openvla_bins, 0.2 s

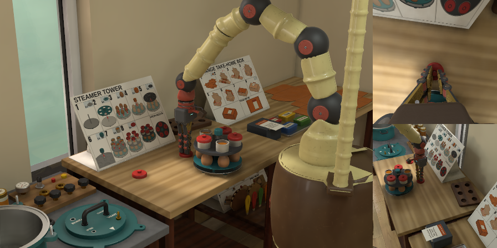R -1 96 2240, 0 93 36, 56 -30 77, 13. Base. Camera 928, 0 -93 -36

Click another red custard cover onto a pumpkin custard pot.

128 112 122 128 128 128 13 128 128 128
